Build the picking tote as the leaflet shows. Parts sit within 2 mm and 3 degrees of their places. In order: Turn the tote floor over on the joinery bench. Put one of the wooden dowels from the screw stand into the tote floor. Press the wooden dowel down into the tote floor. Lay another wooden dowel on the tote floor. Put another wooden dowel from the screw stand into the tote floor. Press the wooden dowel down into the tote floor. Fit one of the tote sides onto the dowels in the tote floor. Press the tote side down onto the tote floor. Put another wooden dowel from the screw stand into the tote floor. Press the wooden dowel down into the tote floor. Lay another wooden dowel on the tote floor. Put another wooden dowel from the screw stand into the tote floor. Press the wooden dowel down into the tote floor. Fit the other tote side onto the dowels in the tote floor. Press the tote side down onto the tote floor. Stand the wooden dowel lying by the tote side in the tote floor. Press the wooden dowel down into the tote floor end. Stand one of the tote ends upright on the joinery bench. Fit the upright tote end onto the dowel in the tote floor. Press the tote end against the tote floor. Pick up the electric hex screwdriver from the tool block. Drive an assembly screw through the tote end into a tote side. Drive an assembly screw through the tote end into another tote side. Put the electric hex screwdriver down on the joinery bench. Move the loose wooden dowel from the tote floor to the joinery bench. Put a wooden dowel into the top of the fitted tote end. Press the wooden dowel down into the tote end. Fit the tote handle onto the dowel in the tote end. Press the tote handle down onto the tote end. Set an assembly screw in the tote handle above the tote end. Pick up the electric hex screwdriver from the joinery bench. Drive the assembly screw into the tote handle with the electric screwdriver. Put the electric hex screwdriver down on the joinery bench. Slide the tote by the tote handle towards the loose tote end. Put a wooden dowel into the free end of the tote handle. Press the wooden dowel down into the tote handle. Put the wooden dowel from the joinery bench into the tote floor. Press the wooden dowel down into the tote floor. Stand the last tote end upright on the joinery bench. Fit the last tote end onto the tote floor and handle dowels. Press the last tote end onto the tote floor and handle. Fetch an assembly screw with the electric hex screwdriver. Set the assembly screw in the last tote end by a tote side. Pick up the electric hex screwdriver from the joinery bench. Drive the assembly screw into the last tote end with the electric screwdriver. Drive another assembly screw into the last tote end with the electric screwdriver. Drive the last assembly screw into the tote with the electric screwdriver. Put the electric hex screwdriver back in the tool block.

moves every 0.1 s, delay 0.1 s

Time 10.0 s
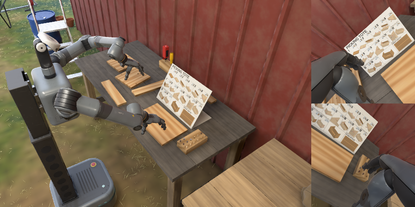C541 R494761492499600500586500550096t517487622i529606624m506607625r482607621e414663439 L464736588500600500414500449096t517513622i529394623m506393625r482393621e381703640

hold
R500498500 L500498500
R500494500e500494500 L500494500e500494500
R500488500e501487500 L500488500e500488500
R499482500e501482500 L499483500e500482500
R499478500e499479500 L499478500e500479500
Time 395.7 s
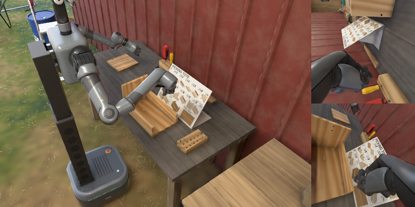C541 R519742541501600500510500599000t538563602i525542564m506540565r487537560e447712472 L467759706564564544443500582000t538437602i525458565m506460564r487462560e348694686

B560500500
B559500499
B555500499
B549500500
B539500500
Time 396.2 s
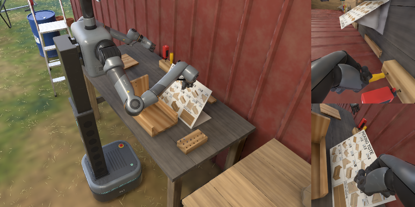C541 R548743557500600500510500599000t538563602i525542564m506540565r487537560e475712487 L496760722563564544443500582000t538437602i525458565m506460564r487462560e376693702

B526500500
B512500500
hold
hold
hold
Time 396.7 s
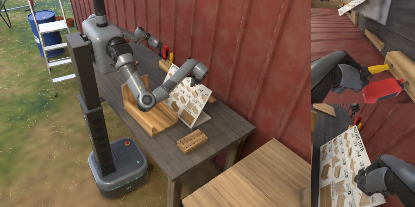C541 R559743564499600500510500599000t538563602i525542564m506540565r487537560e486712493 L508761728563564543443500582000t538437602i525458565m506460564r487462560e387693708

L501501501
hold
hold
hold
hold
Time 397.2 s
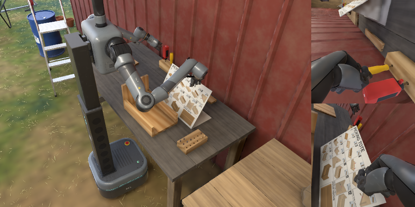C541 R559743563500600500510500599000t538563602i525542564m506540565r487537560e486712493 L507761728563564544443500582000t538437602i525458565m506460564r487462560e387693708

Li500501501
Lt499508508i499506517m500501507r500501502
Lt496529520i499495545m500497529r501503519
Lt490555521i502461558m500473552r500485549
Lt482560510i505437545m500440550r497452558
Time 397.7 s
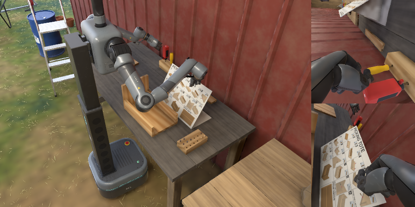C541 R559742563500600500510500599000t538563602i525542564m506540565r487537560e486712493 L507760728563564544443500582000t538450613i524464581m506462575r487465565e387693708

Lt484545500i505441514m500444529r494430539
Lt488525496m500464507r495445512
Li501489497m500482499r498475499
Lr499491498
hold
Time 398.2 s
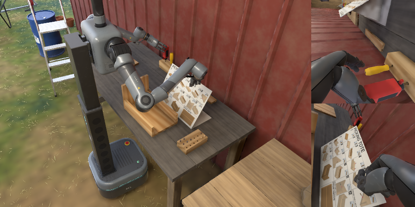C541 R559742563500600500510500599000t538563602i525542564m506540565r487537560e486712493 L507760728563564544443500582096t518512622i529398625m506399625r482397622e387693708

L498503500t500497501i500504501m500505500r500502499
L493511500t500491502i499510501m500512500r501510500
L489516501t500486501i499511500m500513500r501511500
L493511501i499508499m500511500r501512500
Li500501499m500505500r500504500
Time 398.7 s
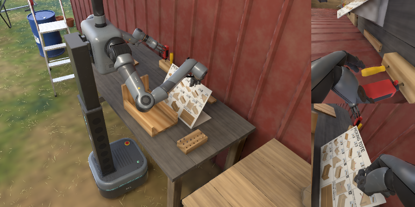C541 R559742563500600500510500599000t538563602i525542564m506540565r487537560e486712493 L504764728563564544443500582082t517504624i528406626m506404624r483403621e386696706

Lt500496500i500503500m500503500r500504500
Lt500493500i500504500m500502500r500503500
Lt500498500i500501500m500501500r500500499
Li500501500r500501500
hold
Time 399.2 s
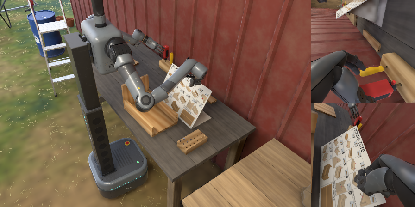C541 R559742563500600500510500599000t538563602i525542564m506540565r487537560e486712493 L504765728563564544443500582067t517494623i527411625m506411624r483410621e385697706

L500499500
hold
hold
L505507505501503498500
L510513510502507497500
L512515510502506498500
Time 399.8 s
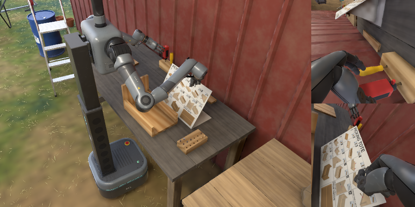C541 R558742563500600500510500599000t538563602i525542564m506540565r487537560e486712493 L505767729566562542446500584068t517495623i527411625m506411624r484410621e386698705

L512513508501503499500
L512511507
L511510506
L511510506
L511509506
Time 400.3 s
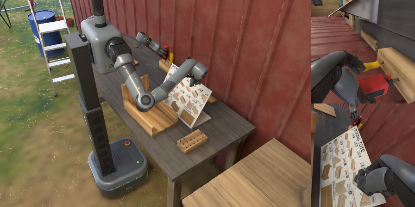C541 R559742563500600500510500599000t538563602i525542564m506540565r487537560e486712493 L512773734569561540450500587068t517495623i527411625m506411624r484411621e396705704

L507506504
hold
hold
Lt500496500i500503500m500503500r500502500
Lt500494500i500505500m500505500r500505500
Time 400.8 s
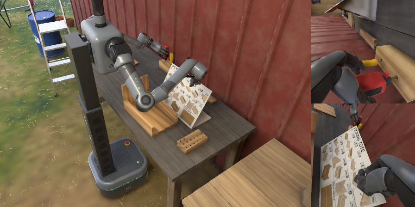C541 R559742563500600500510500599000t538563602i525542564m506540565r487537560e486712493 L514776735569561540450500587068t517495623i527411625m506411624r484411621e401707703

Lt500494500i500505500m500505500
Lt500494500i500505500m500505500r500505500
Lt500495500i500505500m500505500r500505500
Lt500496500i500505500m500505500r500505500
Lt500496500i500505500m500505500r500505500
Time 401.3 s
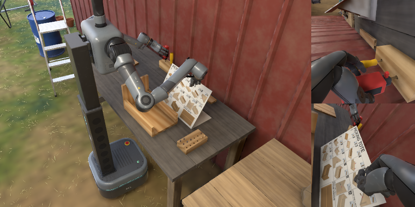C541 R559742563500600500510500599000t538563602i525542564m506540565r487537560e486712493 L514776735569561540450500586050t517486623i527420625m506419624r484419621e401707703

Lt500496500i500505500m500505500r500505500
Li500505500m500505500r500505500
Lt500497500i500505500m500505500r500505500
Lt499497500i500505500m500505500r500505500
Lt499496500i500501500m500500501r500505500
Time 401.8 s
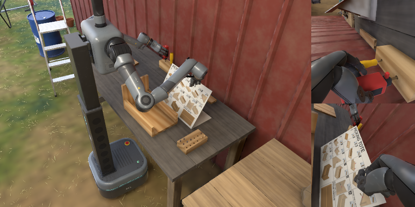C541 R559742563500600500510500599000t538563602i525542564m506540565r487537560e486712493 L514776735569561540450500586040t517482623i526426625m506426625r485426621e401707703

Lt500490499i500505499m500502499r500505500
Lt503469491i499517495m500508497r500505499
Lt506452479i498528490m500515494r501508498
Lt507449475i498530489m500516494r501510497
L500499499t507449474i497531488m500519494
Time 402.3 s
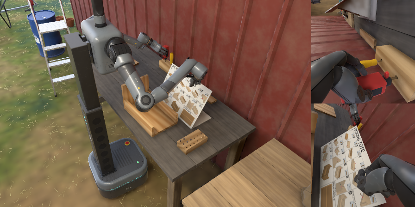C541 R559742563500600500510500599000t538563602i525542564m506540565r487537560e486712493 L514776735568561540450500586034t517478623i526429624m506427624r485428621e401707703

hold
Lm500519493
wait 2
L500486500
L500473500
L500465500
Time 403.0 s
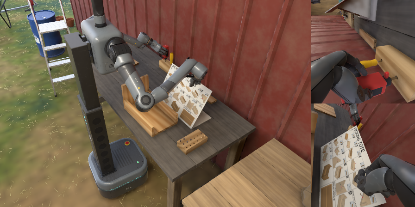C541 R559742563500600500510500599000t538563602i525542564m506540565r487537560e486712493 L514774735568561540450499586033t517478623i526429624m506427625r485428621e400706703

L499465499
L500465499
L500469499
L500481500
hold
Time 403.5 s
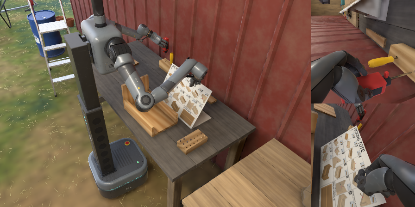C541 R559742563500600500510500599000t538563602i525542564m506540565r487537560e486712493 L514756735568561540450499586033t518478623i526429624m506427625r485429621e395694708

hold
L492482490
L484464479
L481456475
L481456474500500499500
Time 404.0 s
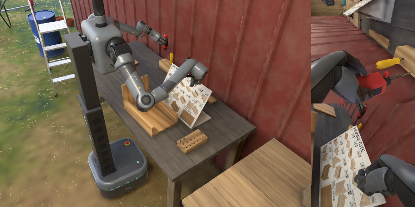C541 R559743563500600500510500599000t538563602i525542564m506540565r487537560e486712493 L511747731568561540450500586033t518478623i526429624m506427625r485429621e389688710

L482456475
L484458474
L488462472
L491465470
L495470468
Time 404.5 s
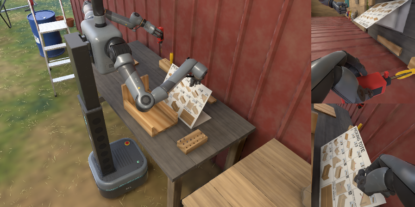C541 R559742563500600500510500599000t538563602i525542564m506540565r487537560e486712493 L502725716569561540450500586033t518478623i526429624m506427625r485429621e376667709

L500475466
L506482465
L511487466
L515492467t505449474m500519493
L517496468e523498508
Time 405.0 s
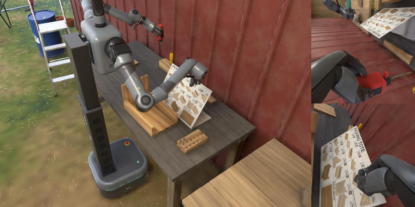C541 R558742563500600500510500599000t538563602i525542564m506540565r487537560e486712493 L503713698568561540450500586033t518478623i526429624m506427625r485429621e377656708

L519496467e529499508
L522498469500501500500e534499508
L526498470
L531498475
L536498480
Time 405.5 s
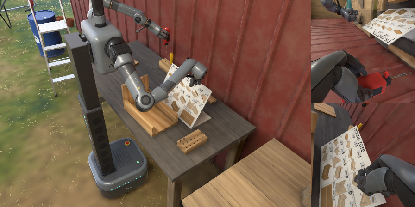C541 R559742563500600500510500599000t538563602i525542564m506540565r487537560e486712493 L515713682569560540450499587033t518478623i526429624m506427625r485429621e394655712

L540498487
L543498495
L546498499e542512496
L547498501e541510493
L532498501e528508494
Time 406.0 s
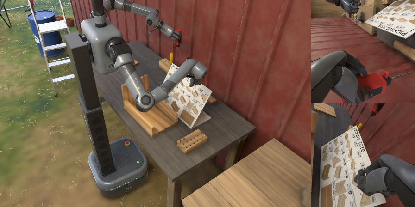C541 R559742563500600500510500599000t538563602i525542564m506540565r487537560e486712493 L538713676568561540450499586033t518478623i526429624m506427625r485429621e417661713

L512498500e511503497
hold
L497498501
hold
hold
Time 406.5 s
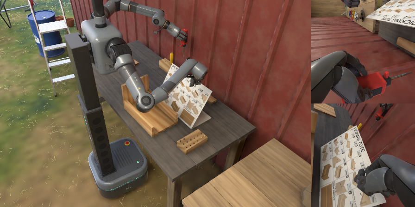C541 R559742563500600500510500599000t538563602i525542564m506540565r487537560e486712493 L546712676569561540450499587033t518478623i526429624m506427625r485429621e424663711

B496500505
B487500516
B476499530
R494497500 L493495500 B466499544
L490494500 B458498554
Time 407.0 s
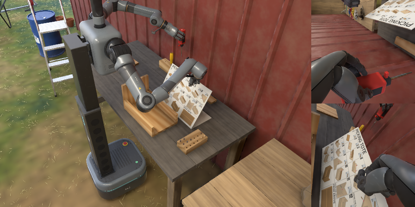C541 R556744567499600500506500600000t538563602i525542564m506540565r487537560e485712493 L539713680566561543446499584033t518478623i526429624m506427625r485429621e414663709

R495496500 L493496500 B451497562
B445496569
L500499498 B441496572
R500500498 L499498497 B440496572
B440496572
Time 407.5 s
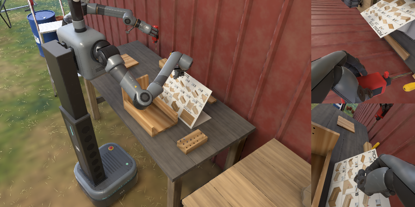C541 R532742587500600500482500598000t538563602i525542564m506540565r487537560e482712498 L488713692554561558427500569033t518478623i526429624m506427625r485429621e360663690

B442496571
B447496565
Lt504449474i498530489 B453497556
B461498545
R504502500 L505501500 B469499535
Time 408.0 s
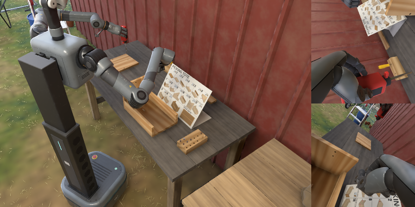C541 R501742599500600500457500590000t538563602i525542564m506540565r487537560e477712501 L431712689538560570412500548033t517478623i526429624m506427625r485429621e310663655

B480499524
L503500501 B490499512
R502502501 L503501503 B498499500
L503501503 B501499489
B501499479
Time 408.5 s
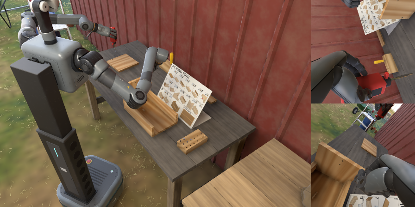C541 R492742600500600500450500587000t538563602i525542564m506540565r487537560e475712501 L416712684532561573409500541033t516478623i526429624m506427625r485428621e297663642

B500499470
R500499496 L500497496 B500499460
L500497496 B500499451
R500499498 B499499444
L502500500 B499499437
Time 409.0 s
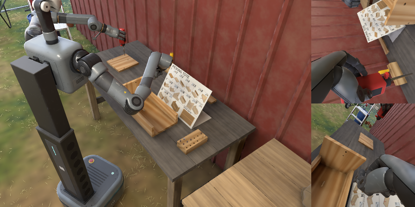C541 R501742583500600500462500592000t538563602i525542564m506540565r487537560e471712487 L436712677541561568415500552033t516478623i526430624m506427625r485428621e312663649

R500500499 B500499431
R500500498 B500499426
B500499422
B500499420
B499499419
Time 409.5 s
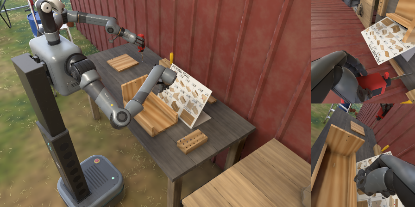C541 R510743545500600500487500599000t538563602i525542564m506540565r487537560e455712460 L472712653557561555431500573033t516478623i526430624m506427625r485428621e345663658

Lt507449473m500520492 B499499420
B499499421
B500499424
B499499429
B499499433
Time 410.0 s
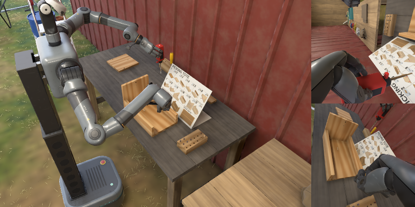C541 R508743500500600500517500599000t538563602i525542564m506540565r487537560e430712435 L504712615571561535456500590033t517478623i526429624m506427625r485428621e384663658

B499499439
B499499447
B499499456
B499499465
R500499502 L499499502 B500499474
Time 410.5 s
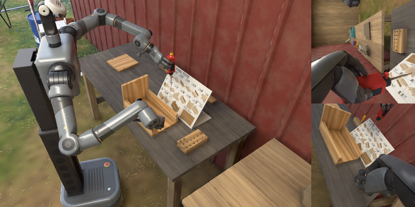C541 R498743469500600500538500592000t538563602i525542564m506540565r487537560e408712423 L519712581577561519477499597033t517478623i526429624m506427625r485428621e411663650

B500499483
R500500502 L499499503
L499499502
hold
hold
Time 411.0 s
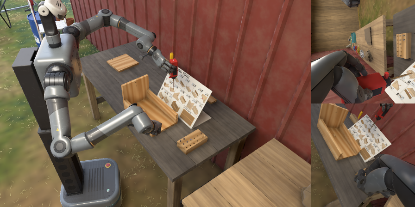C541 R494743462500600500543500590000t538563602i525542564m506540565r487537560e402712421 L521712573578561515482499598033t517478623i526429624m506427625r485428621e418663647

hold
hold
B500500500
R499504500e500504500 L499503500e500504500
R499511500e500511500 L499510500e500511500
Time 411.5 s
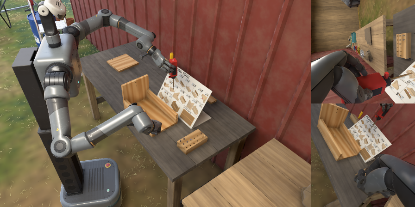C541 R494743463500600500543500590000t538563602i525542564m506540565r487537560e402712421 L521712574578561515482500598033t517478623i526429624m506427625r485428621e417663647

R499519500e500518500 L499518500e500518500
R500524500e500522501 L500523500e500522500
R500525500e500522501 L500525500e500522500
R500522500e500521500 L500522500e500521500
R499520500e500521500 L499520500e500520500
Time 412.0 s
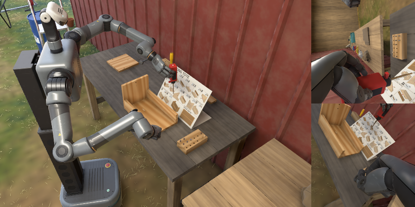C541 R494753463500600500543500590000t538563602i525542564m506540565r487537560e402722421 L521723574578561515482500598033t517478623i526429624m506427625r485428621e418673647

R499519500e500521500 L498518500e500520500
R499518500e500520500 L499517500e499520500
R500514500e501518499 L499513500e499518501
R500507500e501511499 L499506500
hold
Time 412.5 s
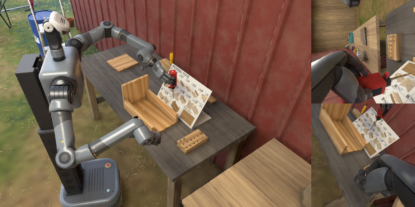C541 R494764463500600500543500590000t538563602i525542564m506540565r487537560e402733421 L521734574578561515482500598033t517478623i526429624m506427625r485428621e418684647

hold
hold
hold
L504508479
L507516457500499501500
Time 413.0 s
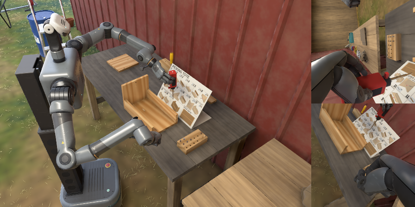C541 R494764463500600500543500590000t538563602i525542564m506540565r487537560e402734421 L521734573578561515481500598033t517478623i526429624m506427625r485428621e420685646

L508519448500498501500
L508518447500498501500e530517469
L508518449e528518466
L507518450500499500500e525526463
L507518449500499501500e521535460
